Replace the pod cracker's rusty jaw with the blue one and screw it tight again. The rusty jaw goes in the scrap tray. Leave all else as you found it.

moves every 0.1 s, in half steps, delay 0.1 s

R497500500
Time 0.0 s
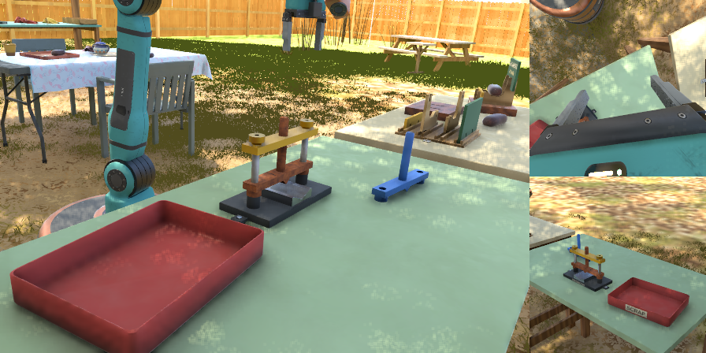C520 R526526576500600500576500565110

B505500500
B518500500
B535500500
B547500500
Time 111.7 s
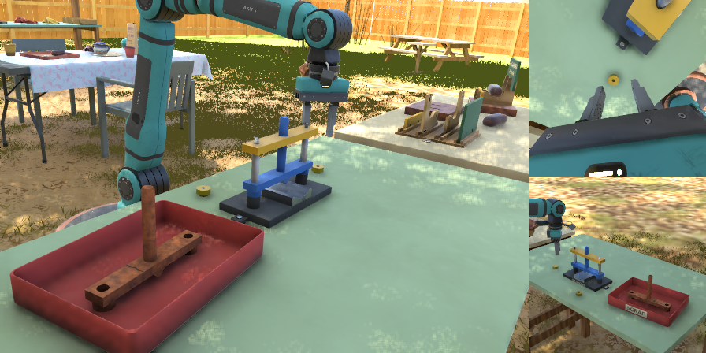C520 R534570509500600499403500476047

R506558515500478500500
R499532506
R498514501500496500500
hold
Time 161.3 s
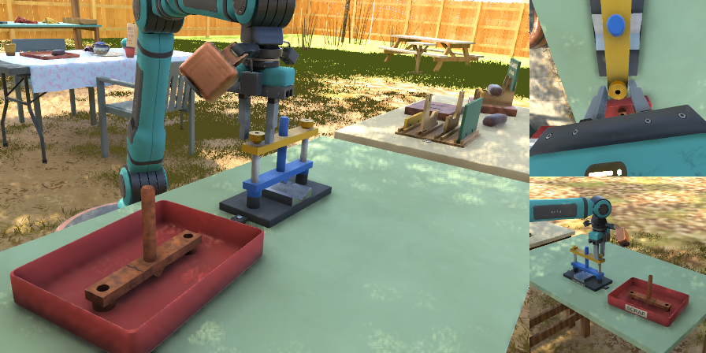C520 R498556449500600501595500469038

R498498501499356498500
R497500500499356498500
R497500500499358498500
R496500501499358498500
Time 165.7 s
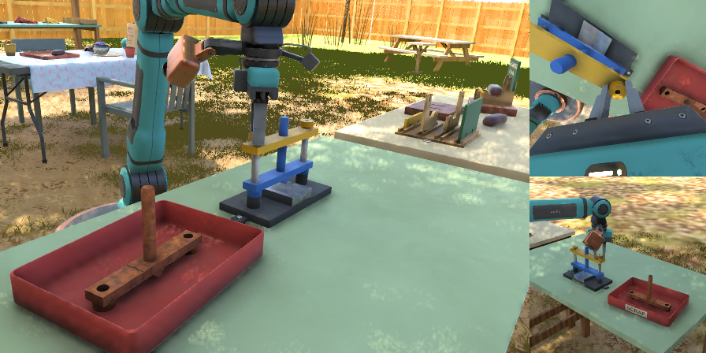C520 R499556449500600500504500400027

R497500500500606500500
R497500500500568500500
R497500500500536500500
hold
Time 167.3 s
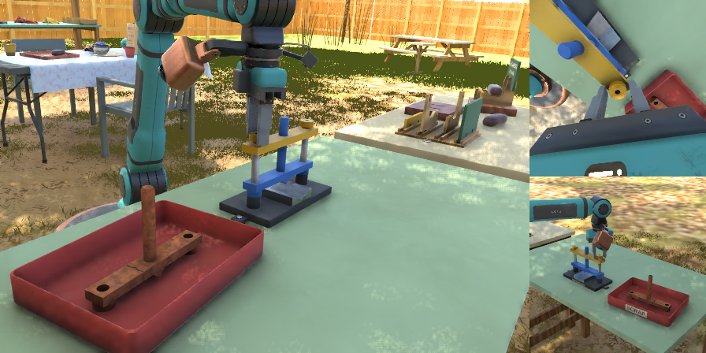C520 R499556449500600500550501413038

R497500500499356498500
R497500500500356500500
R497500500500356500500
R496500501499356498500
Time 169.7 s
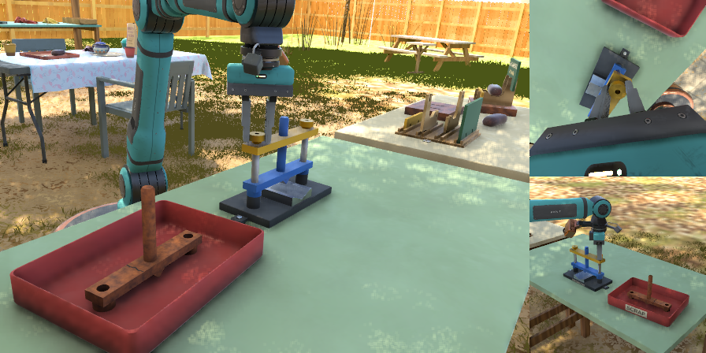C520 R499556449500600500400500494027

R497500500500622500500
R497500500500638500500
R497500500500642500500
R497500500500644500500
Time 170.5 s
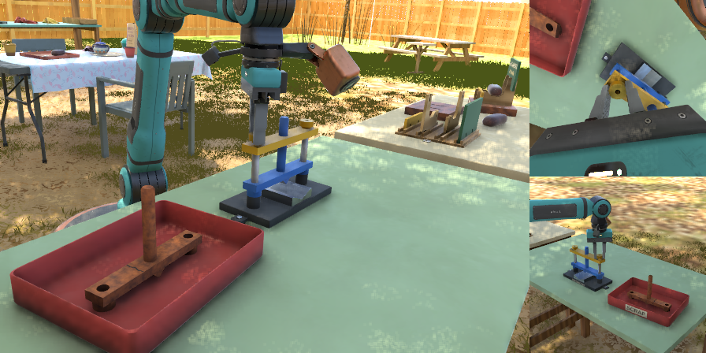C520 R498556449500600500488500599027

R498500501500644500500
R497500500500644500500
R497500500500644500500
R497500500500644500500
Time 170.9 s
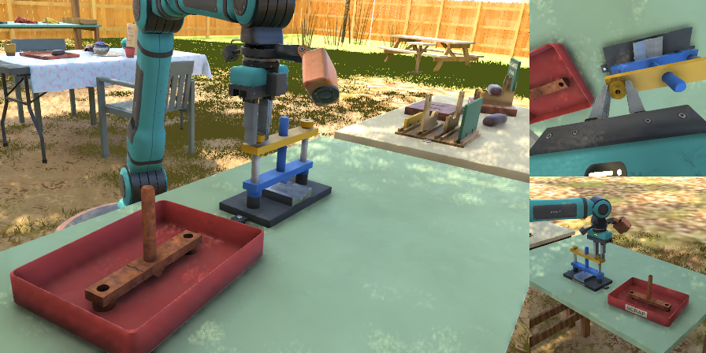C520 R498556449500600500566500575027

R497500500500644500500
R497500500500644500500
R497500500500644500500
R497500500500644500500
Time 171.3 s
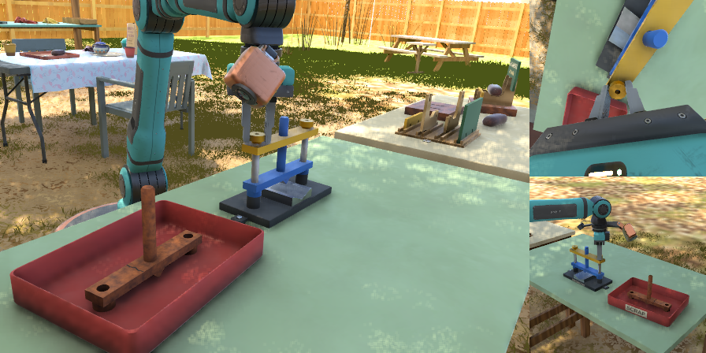C520 R498556449500600500600500502027

R497500500500644500500
R497500500500644500500
R497500500500644500500
R497500500500644500500
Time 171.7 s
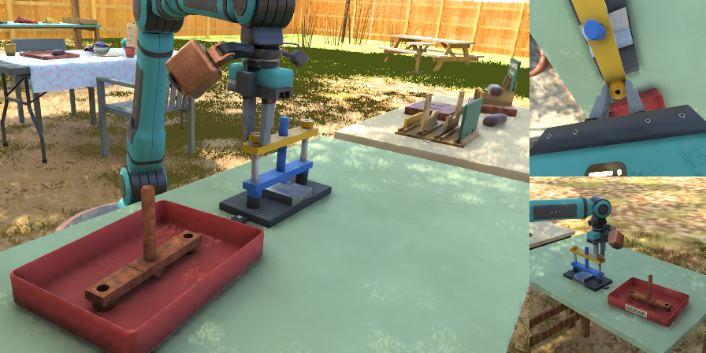C520 R498556449500600500569500428027

R497500500500644500500
R497500500500644500500
R497500500500640500500
R497500500500626500500
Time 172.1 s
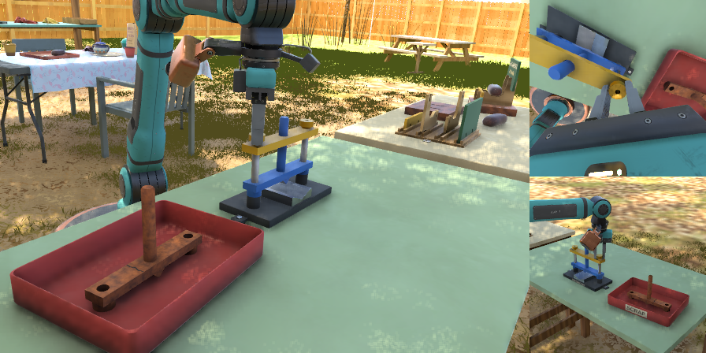C520 R499556449500600500493500400027

R497500500500604500500
R497500500500568500500
hold
hold
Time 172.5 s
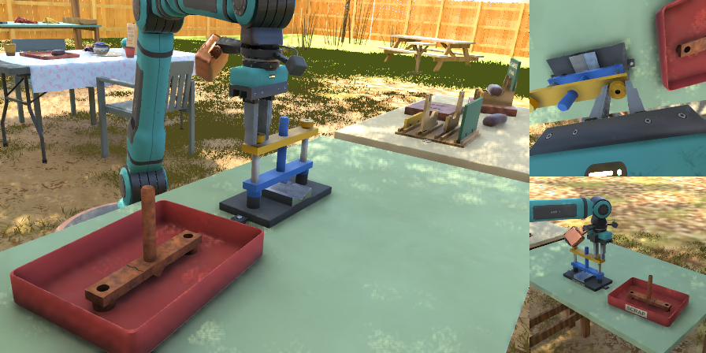C520 R499556449500600500441500419027

hold
hold
hold
R497500500500472500511
R497500500500440500500
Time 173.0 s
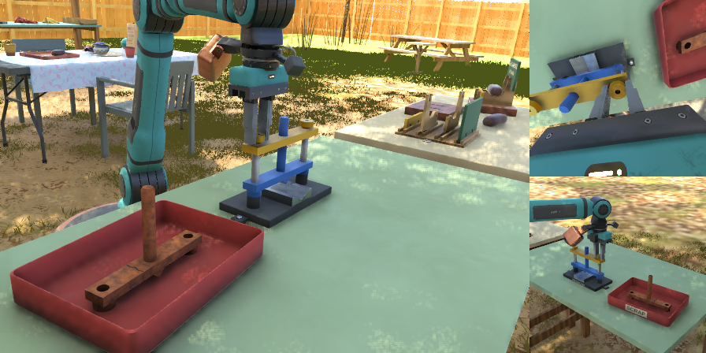C520 R499556449500600500440500420028

R497500500500404500500
R498498501500378500500
R498498501500364500500
R498500501499358498500
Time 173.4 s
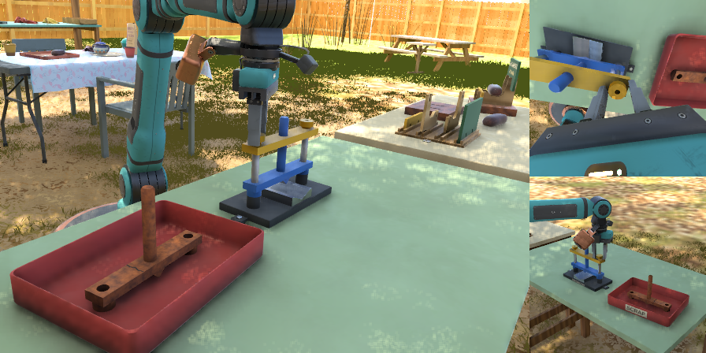C520 R499556449500600500490500400038

R497500500499356498500
R496500501499356498500
R496498501498356501500
R497500500497356500500
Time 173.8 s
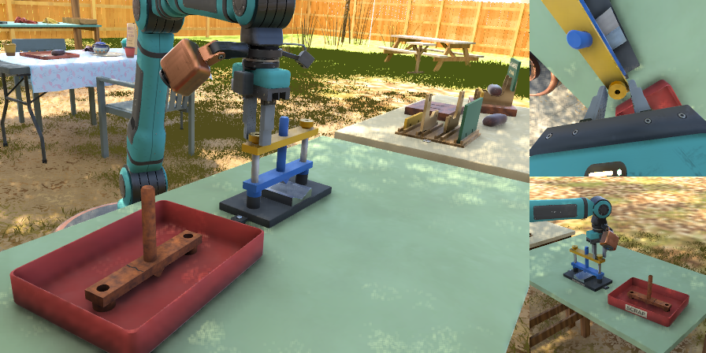C520 R499556449500600501567500426038

R497500500499356498500
R497500500499356498500
R497500500500356500500
R498498501499358498500
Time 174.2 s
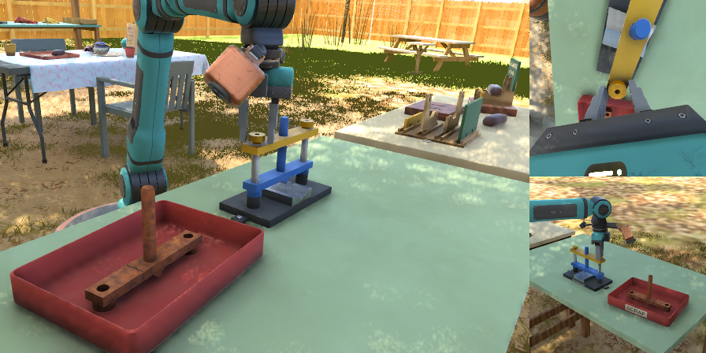C520 R499556449500600500600500499038

R498500501500358500500
R496500501499356498500
R496500501500356500500
R496498501502356499500
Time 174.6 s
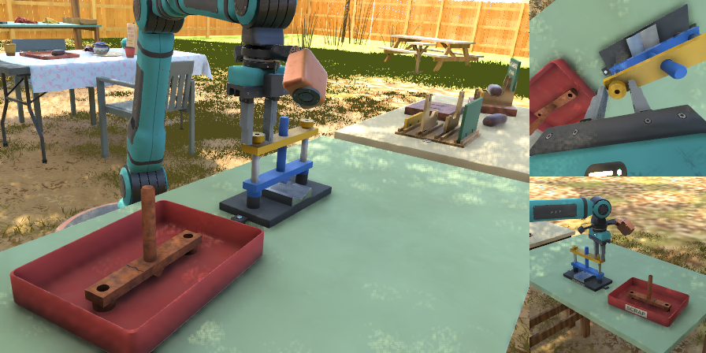C520 R499556449500600500568500573038

R497498500502356499500
R497500500502356499500
R497500500499356498500
R497500500500356500500
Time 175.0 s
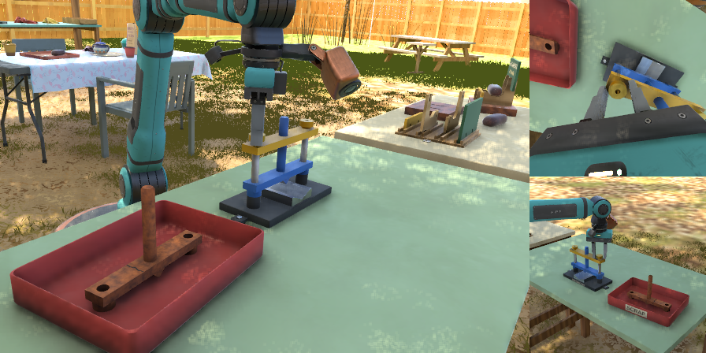C520 R499556449500600500492500600038

R497500500500356500500
R497500500502356499500
R497500500502356499500
R497500500500360500500
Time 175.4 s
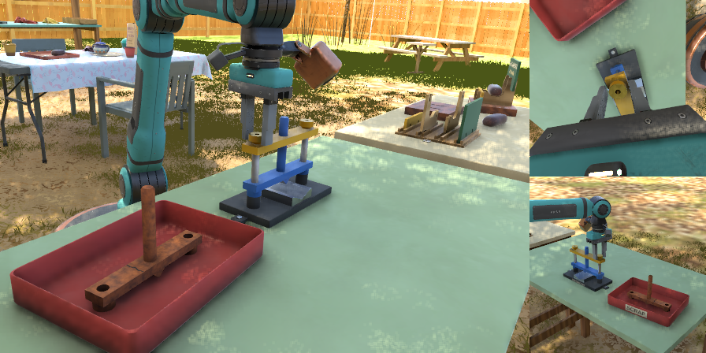C520 R499556449500600500421501561038

R498500501500374500500
R498500501501396502500
R498498501501432502500
R497500500501470502462
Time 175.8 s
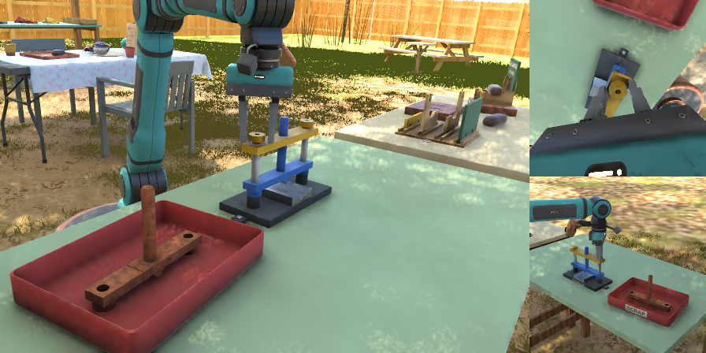C520 R499556449500600500400500496038

R496500501500518500500
R496500501500558500500
R497500500500596500500
R497500500500620500500
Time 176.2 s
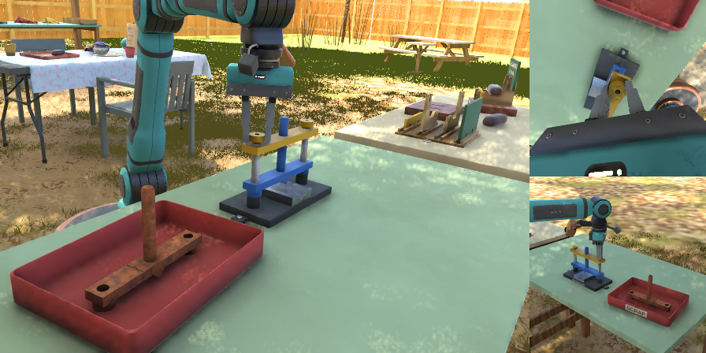C520 R498556449500600500400500506027

R497500500500636500500
R497500500500642500500
R498500501500644500500
R498500501500644500500
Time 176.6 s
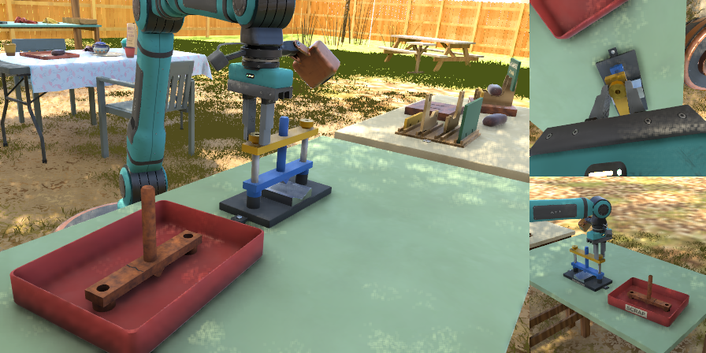C520 R498556449500600500433500574027

R498500501500644500500
R497500500500644500500
R497500500500644500500
R497500500500644500500
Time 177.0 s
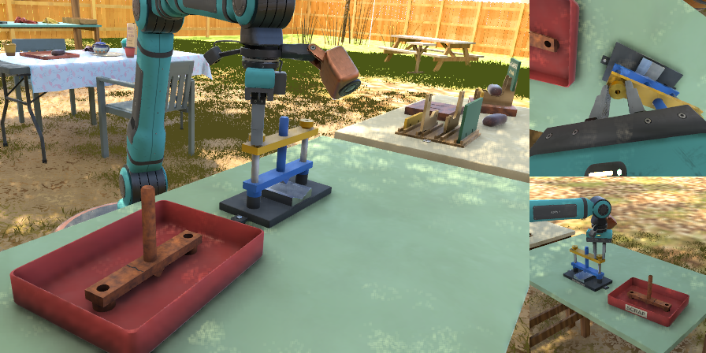C520 R498556449500600500509500600027

R497500500500644500500
R497500500500644500500
R497500500500644500500
R497500500500644500500
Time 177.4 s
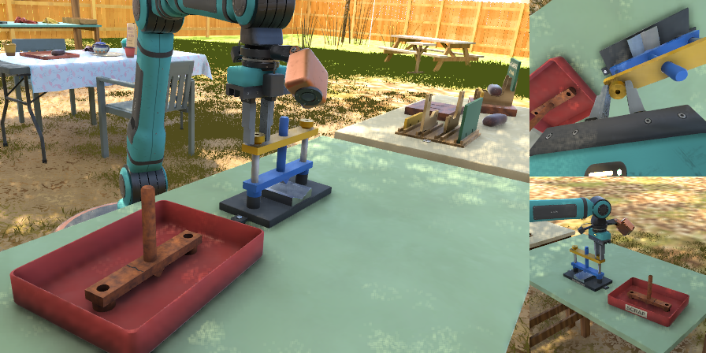C520 R498556449500600500580500560027

R497500500500644500500
R497500500500644500500
R497500500500644500500
R497500500500644500500
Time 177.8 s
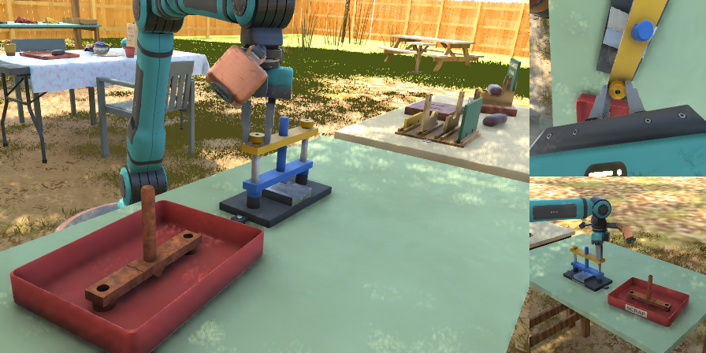C520 R499556449500600500598500482027

R497500500500642500500
R497500500500642500500
R497500500500644500500
R497500500500644500500
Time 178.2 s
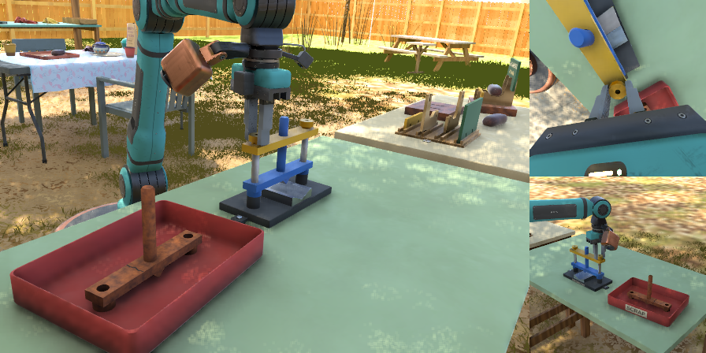C520 R499556449500600500553500415027

R497500500500644500500
R497500500500640500500
R497500500500626500500
R497500500500606500500
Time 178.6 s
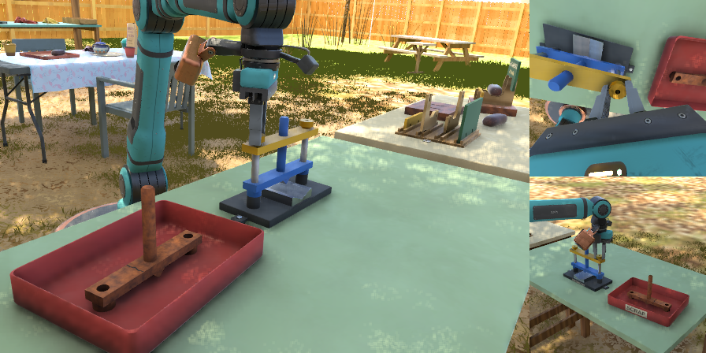C520 R499556449500600500474500403027

R497500500500568500500
R497500500500536500500
hold
hold
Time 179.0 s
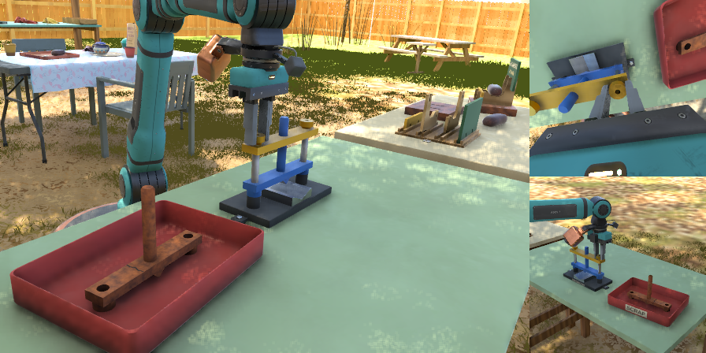C520 R499556449500600500440500420027

hold
hold
R497500500500472500511
R497500500500444500500
R497500500500410500500
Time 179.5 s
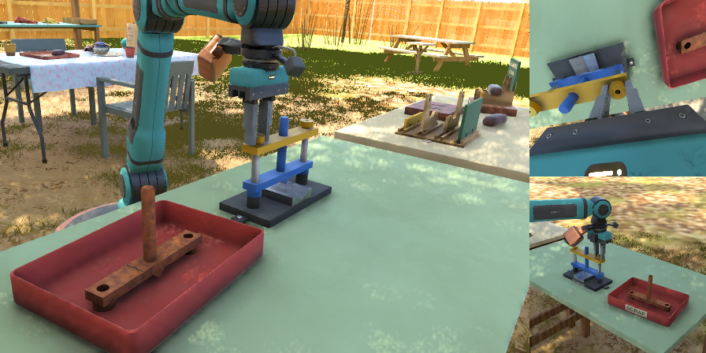C520 R499556449500600500441500419035

R498500501500388500500
R498498501500374500500
R498498501500368500500
R496500501499366498500
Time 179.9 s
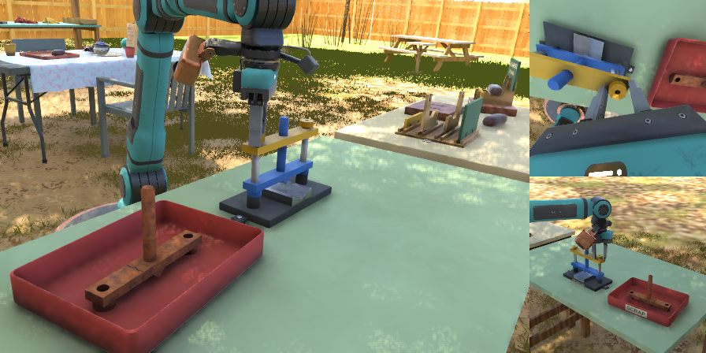C520 R499556449500600500496500400038

R496500501499366498500
R496500501499366498500
R497500500500368500500
R497500500500368500500
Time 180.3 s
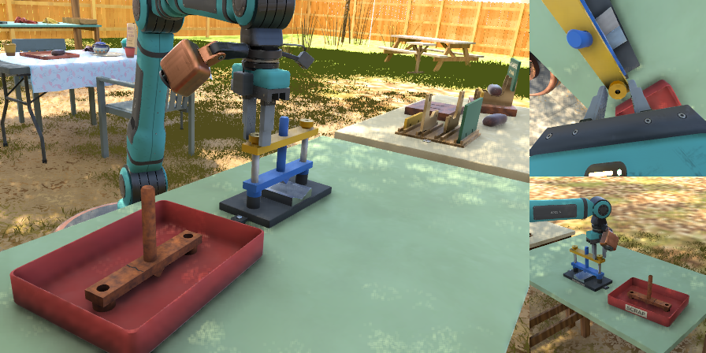C520 R498556449500600500567500425038

R497500500500368500500
R497498500499366498500
R498498501499366498500
R497500500499366498500
